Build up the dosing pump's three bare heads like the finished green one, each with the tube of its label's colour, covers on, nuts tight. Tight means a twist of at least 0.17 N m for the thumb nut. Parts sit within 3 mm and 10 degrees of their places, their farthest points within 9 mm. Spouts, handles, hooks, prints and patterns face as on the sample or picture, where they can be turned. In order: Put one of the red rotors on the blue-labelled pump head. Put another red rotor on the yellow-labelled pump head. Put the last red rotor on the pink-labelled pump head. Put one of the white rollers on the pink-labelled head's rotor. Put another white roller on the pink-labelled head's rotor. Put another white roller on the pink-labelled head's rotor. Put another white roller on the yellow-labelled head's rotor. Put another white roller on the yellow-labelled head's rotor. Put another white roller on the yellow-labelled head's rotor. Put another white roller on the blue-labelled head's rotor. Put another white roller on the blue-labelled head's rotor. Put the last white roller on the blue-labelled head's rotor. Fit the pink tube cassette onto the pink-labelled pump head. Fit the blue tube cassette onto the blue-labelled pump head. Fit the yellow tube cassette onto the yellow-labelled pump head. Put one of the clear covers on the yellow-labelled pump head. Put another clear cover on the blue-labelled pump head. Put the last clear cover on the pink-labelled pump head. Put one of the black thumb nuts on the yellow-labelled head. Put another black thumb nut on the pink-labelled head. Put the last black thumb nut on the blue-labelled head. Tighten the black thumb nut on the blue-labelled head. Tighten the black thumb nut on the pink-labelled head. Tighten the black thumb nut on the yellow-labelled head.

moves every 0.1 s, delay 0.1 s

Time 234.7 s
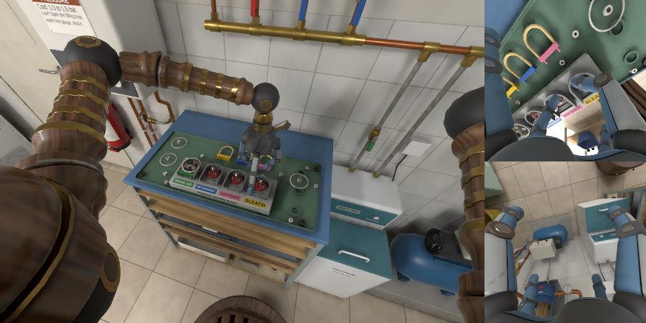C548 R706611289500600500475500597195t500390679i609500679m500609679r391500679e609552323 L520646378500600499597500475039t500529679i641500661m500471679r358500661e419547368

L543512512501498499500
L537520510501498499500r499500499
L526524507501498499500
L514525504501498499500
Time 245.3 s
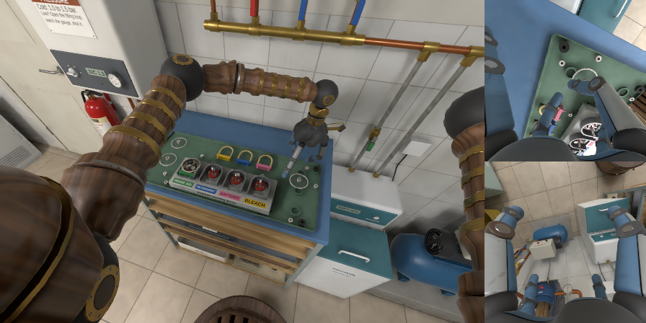C548 R706611288500600500475500597195t500390679i609500679m500609679r391500679e608552323 L566652392499600498574499433021t500520679i646500658m500479679r361500664e463558371

L517520504502505499500r497500497
L507516502502503499500r495500496
L501511501
Lr495500496
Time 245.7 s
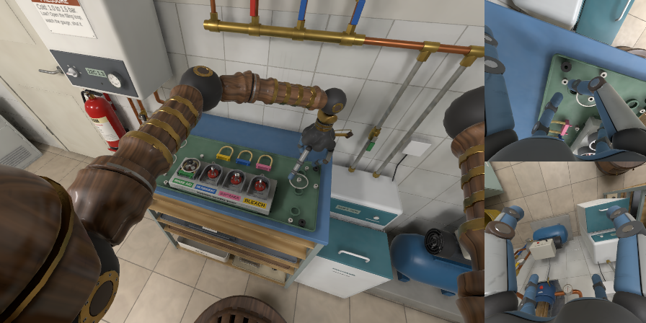C548 R705611288500600500475500597195t500390679i609500679m500609679r391500679e608552323 L573659393499600499569500428021t500520679i646500658m500479679r361500664e474564369

L498501499r495500496
Lr496500496
hold
Lr496500496
hold
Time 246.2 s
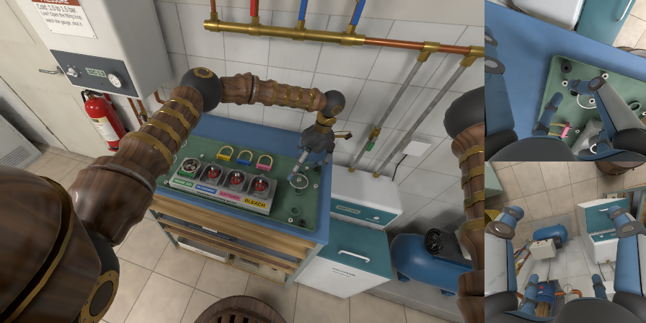C548 R706611288500600500475500597195t500390679i609500679m500609679r391500679e608552323 L573660393500600500569500428021t500520679i646500658m500479679r358500661e474565369

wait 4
L498498499
hold
hold
hold
L498506500
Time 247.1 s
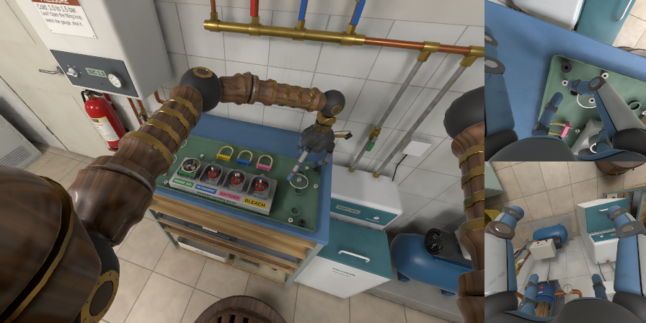C548 R706610288500600500475500597195t500390679i609500679m500609679r391500679e608552323 L573660393500600500569500428021t500520679i646500658m500479679r357500661e473564370

L497513499
L497516499
L498516499
L499513499
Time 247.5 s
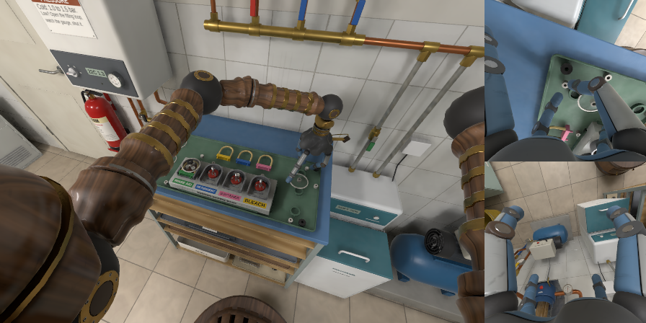C548 R706611288500600500475500597195t500390679i609500679m500609679r391500679e608552323 L572665394500600500569500428021t500520679i646500658m500479679r357500661e474567369

L499509499
L499504499
hold
hold
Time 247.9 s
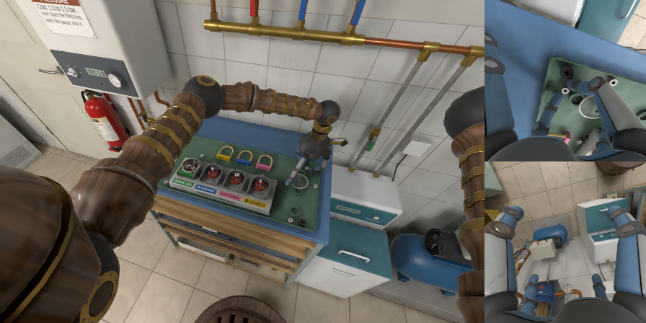C548 R706611288500600500475500597195t500390679i609500679m500609679r391500679e608552323 L573669394500600500569500428021t500520679i646500658m500479679r357500661e474570369

Lt500495500m500505500r497500497
hold
Lt500495500m500505500
Lt500497498m500504498
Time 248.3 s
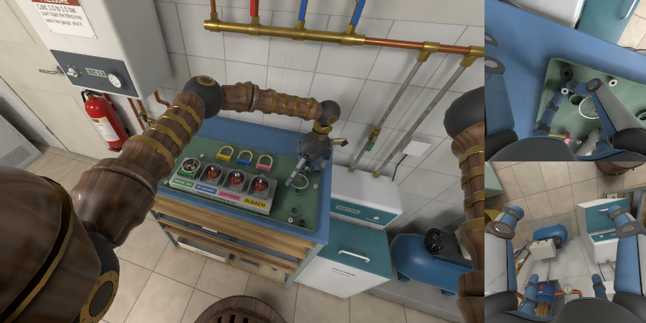C548 R706611288500600500475500597195t500390679i609500679m500609679r391500679e608552323 L573669394500600500569500428014t500516680i646500658m500482679r358500661e474570369

Lt500496497i497500503m500506496r499500499
Li494500505r501500501
Lt500495498i493500506m500506497r503500502
Li494500505r502500502
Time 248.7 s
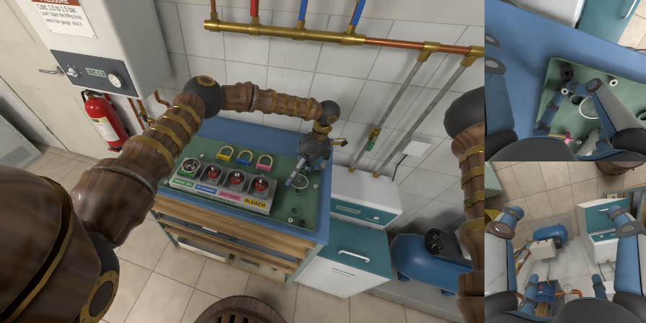C548 R706611288500600500475500597195t500390679i609500679m500609679r391500679e608552323 L572669394500600500569500428012t500515678i642500661m500484678r360500663e474570369

L498495499i495500504m500506498
L498487499r504500503
L496476499500501500500r503500502
L491464497500503500500t500497498i499500501m500506497
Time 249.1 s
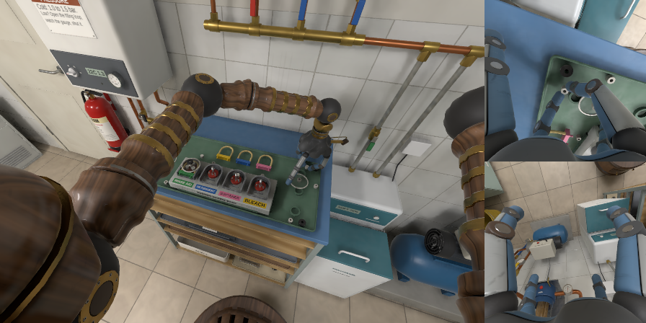C548 R706611288500600500475500597195t500390679i609500679m500609679r391500679e608552323 L572666393500600500569500428012t500515679i636500666m500483679r364500666e474568369

L482460495500506500500r501500501
L470462492500509500500i500500499r502500501
L460471489499511500500i501500499r501500501
L454479488499512500500r499500499
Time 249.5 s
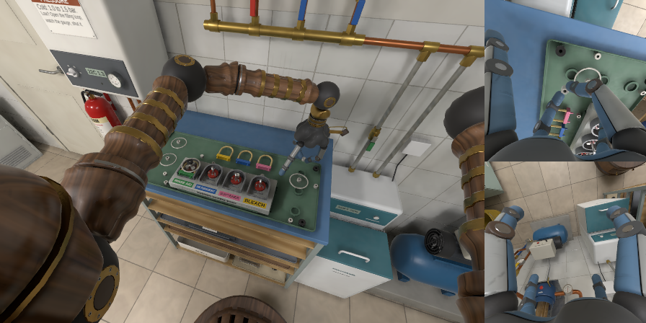C548 R705611288500600500475500597195t500390679i609500679m500609679r391500679e608552323 L563650391500600501561500421012t500515679i635500667m500484679r366500668e464558371

L451488487499512500500r500500499
L450494486499511501500r499500499
L449497486499511501500t500496498m500506497r502500501e454498498
L449499486499512501500r504500503e453500496
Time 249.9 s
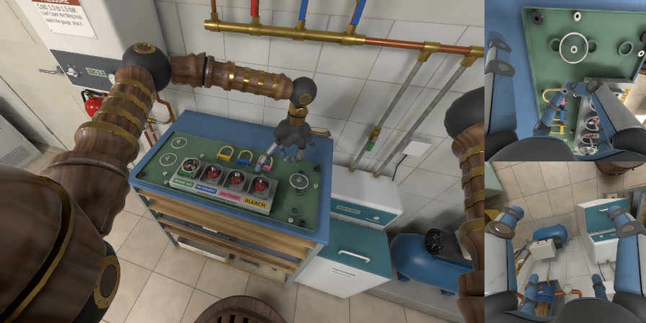C548 R706610288500600500475500597195t500390679i609500679m500609679r391500679e609552323 L543645386500600501546500411012t500515679i633500668m500484679r365500667e443552372

L449500486499512500500
L449500486499512500500i503500498
L449500486499511501500
L449501486499511501500
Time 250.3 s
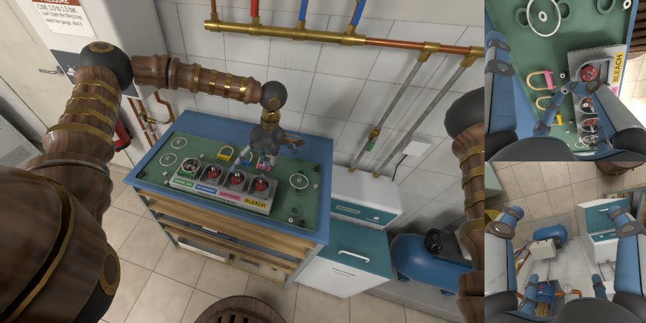C548 R706611288500600500475500597195t500390679i609500679m500609679r391500679e609552323 L521646380501600500529500404012t500515679i634500668m500484679r370500670e422550369

L450502487499512501500
L452503487499511501500
L459504488500509500500
L467506490500507500500
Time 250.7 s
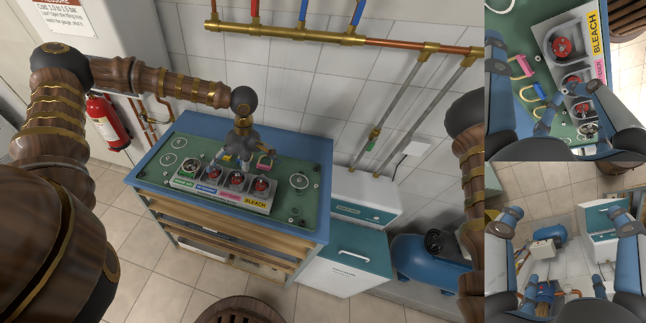C548 R706610289500600500475500597195t500390679i609500679m500609679r391500679e609552323 L500647374500600500513500401012t500515679i636500666m500484679r370500670e402548362

L477507493499505501500
L488508496
L496506498
hold
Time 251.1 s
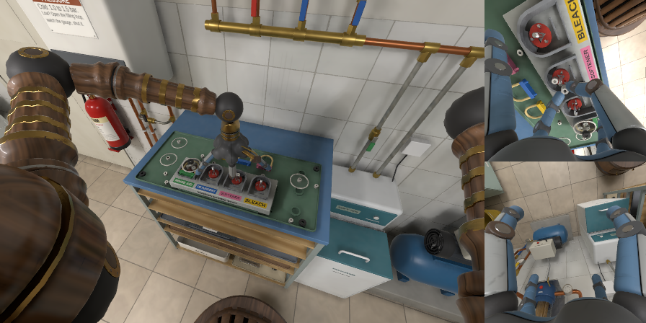C548 R706610289500600500475500597195t500390679i609500679m500609679r391500679e609552323 L492650372500600499507499400012t500515679i636500666m500484679r370500670e393549358

Lt500496499i501500499r499500499
L499499499
hold
hold
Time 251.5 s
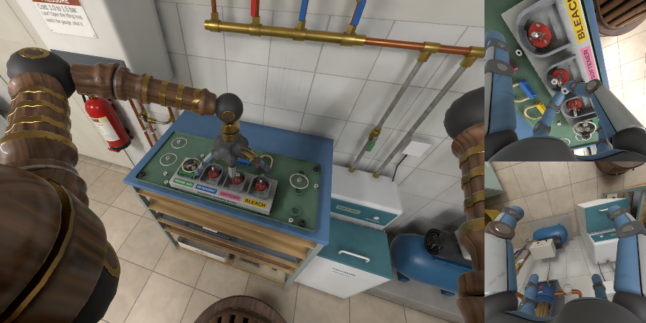C548 R706610289500600500475500597195t500390679i609500679m500609679r391500679e609552323 L492650372500600499507499400012t500515680i634500667m500484679r370500669e393549358

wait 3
L500500499
hold
L500499499
L500499499
hold
L500500499
L499505499501500500500
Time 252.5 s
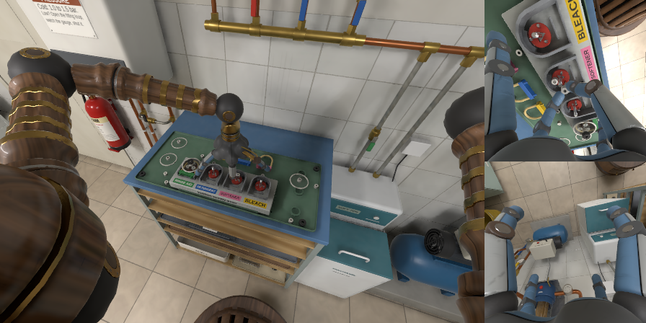C548 R706610289500600500475500597195t500390679i609500679m500609679r391500679e609552323 L492650372500600499507499400012t500515680i634500668m500484679r369500669e393550358

L498510499
L498510499
L499508499
L500507499
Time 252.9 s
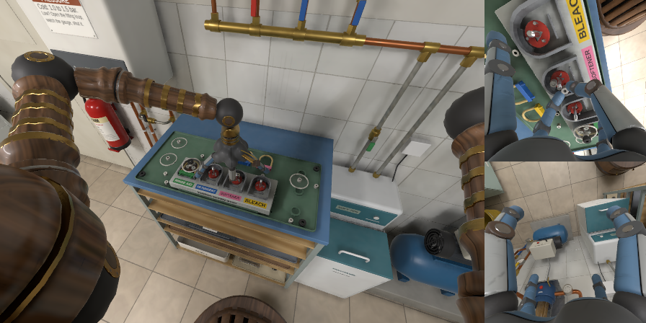C548 R706610289500600500475500597195t500390679i609500679m500609679r391500679e609552323 L492654372500600500507500400012t500515680i634500668m500484679r369500669e393551358

L500506499
L499506499
L499507499
hold
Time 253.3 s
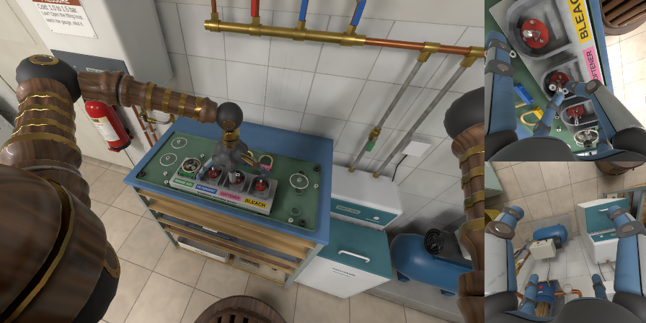C548 R706610289500600500475500597195t500390679i609500679m500609679r391500679e609552323 L492657372500600500507500400012t500515680i634500668m500484679r369500669e393553359

hold
hold
Lt500498499i502500498m500502499
Lt500500499i501500500m500501500
Lt500501500i501500500m500499500
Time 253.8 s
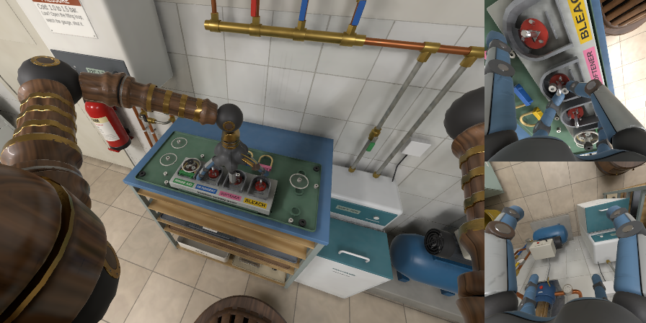C548 R706610289500600500475500597195t500390679i609500679m500609679r391500679e609552323 L492658372500600500507500400012t500516680i633500668m500484679r369500669e393554359

Lt500501500m500498500
Lt500502500m500497500
Lt500503500m500496500
Lt500503499m500494500
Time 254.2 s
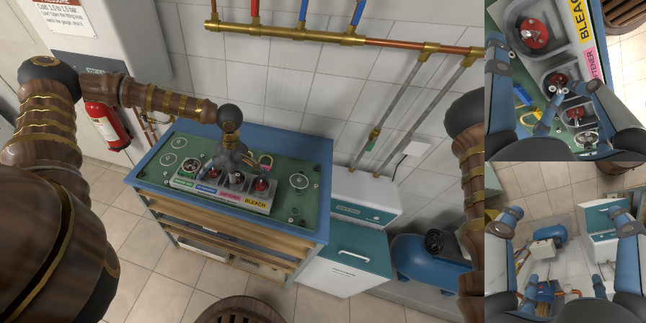C548 R706610289500600500475500597195t500390679i609500679m500609679r391500679e609552323 L492658372500600500507500400015t500518680i633500668m500483678r369500669e394554359

Lt500502500m499494501
L499500499m499494502
Lm499494502
L499496500m499494503
L498490501m498493503
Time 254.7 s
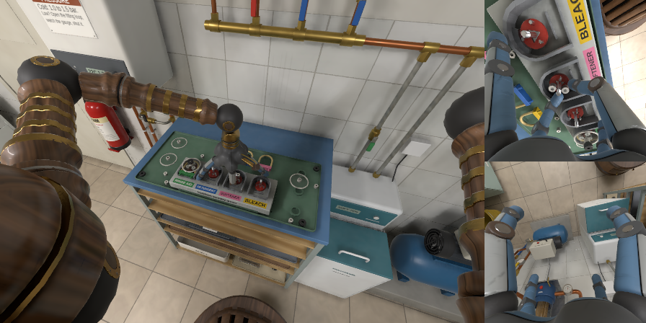C548 R706610289500600500475500597195t500390679i609500679m500609679r391500679e609552323 L492658372500600500507500400020t500521680i633500668m501481677r369500669e393554359

L492484507500499500500
L483481516500497500500
L474483526500493499500i506500495m500503499r494500496
L468488533500489499500t500500499i507500495m501505499r490500493
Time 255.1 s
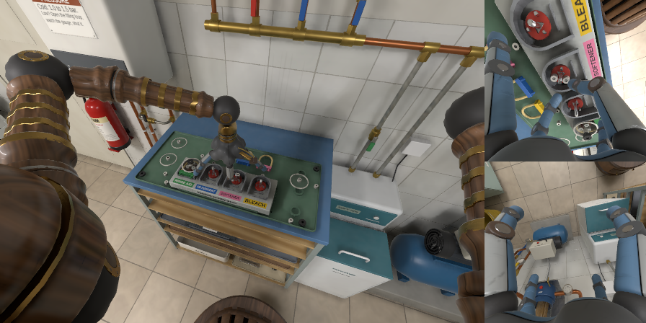C548 R706611289500600500475500597195t500390679i609500679m500609679r391500679e609552323 L488652376500600500509500400026t500521680i633500668m499475680r369500669e390550357

L465493536500486500500i510500492r488500491
L465497537500485500500r491500493
L466500537500485500500i506500495r494500495
L465502537500486501500t500499500i504500496
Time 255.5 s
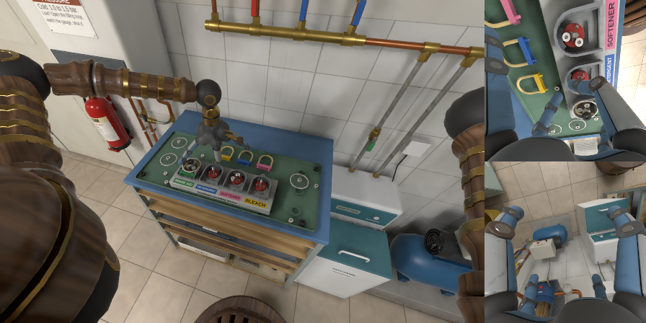C548 R706610289500600500475500597195t500390679i609500679m500609679r391500679e609552323 L474649392501600500528500404022t500521679i641500662m500479679r357500660e382548351

L466506535501486501500i503500497r499500499
L469511532501486500500
L475516526501488500500i505500496
L483520517501491500500r498500498
